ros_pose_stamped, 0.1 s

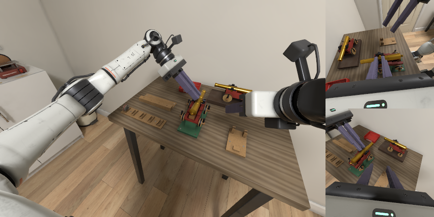R 515 -70 141, 70 24 -68, 33 -94 0, 50. L 593 70 111, -7 -74 -66, -99 11 -1, 13. Base. Head 22 39. Camera 147 32 389, 72 29 -63, 37 -93 0
right_pose: {position: {x: 0.5151, y: -0.0697, z: 0.1408}, orientation: {x: -0.903, y: -0.155, z: -0.397, w: 0.066}}
right_gripper: {position: 0.0498}
left_pose: {position: {x: 0.5927, y: 0.0704, z: 0.1114}, orientation: {x: 0.608, y: -0.681, z: 0.278, w: 0.301}}
left_gripper: {position: 0.0129}
base: {forward: 0.0000, left: 0.0000, turn_left: 0.000}
head: {pan: 0.384, tilt: 0.682}

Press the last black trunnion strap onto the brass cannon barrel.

right_pose: {position: {x: 0.5165, y: -0.0699, z: 0.1398}, orientation: {x: -0.903, y: -0.154, z: -0.395, w: 0.066}}
left_pose: {position: {x: 0.5927, y: 0.0702, z: 0.1016}, orientation: {x: 0.612, y: -0.682, z: 0.267, w: 0.297}}
left_gripper: {position: 0.0000}
base: {forward: 0.0000, left: 0.0001, turn_left: 0.000}
head: {pan: 0.385, tilt: 0.682}
